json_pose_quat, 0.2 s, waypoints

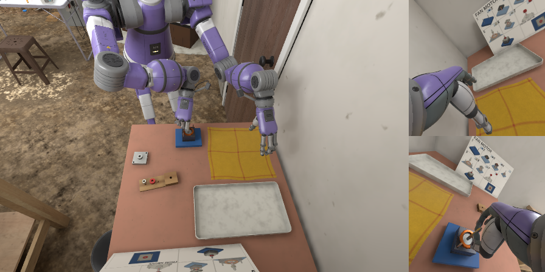R 443 -1 888, 5 -3 -100, 82 -57 6, 0, tips 18 35 107, 21 53 108, 7 45 63, -10 43 56. L 659 200 961, 0 0 -100, -99 17 0, 96, tips 15 12 123, 21 -106 124, 4 -106 125, -13 -107 122. Base. Camera 960 -206 1564, -52 30 -80, 43 90 6
{"right": {"position": [0.443, -0.001, 0.888], "rotation": [0.025, 0.885, 0.466, 0.014], "gripper": 0.000, "thumb": [0.018, 0.035, 0.107], "index": [0.021, 0.053, 0.108], "middle": [0.007, 0.045, 0.063], "ring": [-0.010, 0.043, 0.056]}, "left": {"position": [0.659, 0.200, 0.961], "rotation": [0.001, -0.644, 0.765, 0.001], "gripper": 0.096, "thumb": [0.015, 0.012, 0.123], "index": [0.021, -0.106, 0.124], "middle": [0.004, -0.106, 0.125], "ring": [-0.013, -0.107, 0.122]}, "base": [0.000, 0.000, 0.000]}

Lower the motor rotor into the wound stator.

{"right": {"position": [0.443, -0.001, 0.887], "thumb": [0.018, 0.034, 0.107], "index": [0.021, 0.054, 0.108], "middle": [0.007, 0.044, 0.064]}}
